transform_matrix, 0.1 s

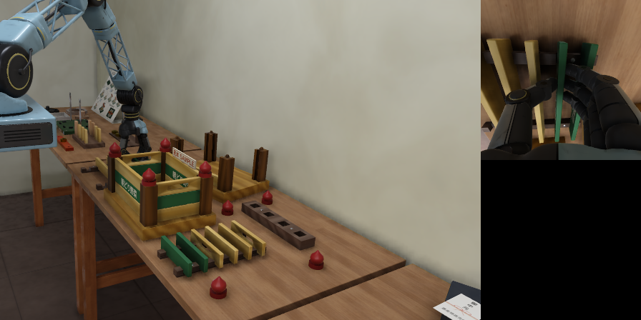R 621 450 50, 9 0 -100, 100 -2 9, 7, tips 0 -16 175, 30 14 178, 0 13 178, -30 13 178. Base. Camera -97 -1284 648, 57 77 -30, 82 -57 7
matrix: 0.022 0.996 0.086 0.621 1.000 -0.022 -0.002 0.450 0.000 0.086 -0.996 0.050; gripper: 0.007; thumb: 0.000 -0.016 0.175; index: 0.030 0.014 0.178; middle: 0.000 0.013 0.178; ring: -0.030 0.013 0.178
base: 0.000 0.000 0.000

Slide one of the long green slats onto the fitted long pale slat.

matrix: 0.022 0.996 0.086 0.622 1.000 -0.022 -0.002 0.449 0.000 0.086 -0.996 0.061; gripper: 0.000; thumb: 0.000 0.008 0.164; index: 0.030 0.002 0.173; middle: 0.000 0.002 0.173; ring: -0.030 0.000 0.173
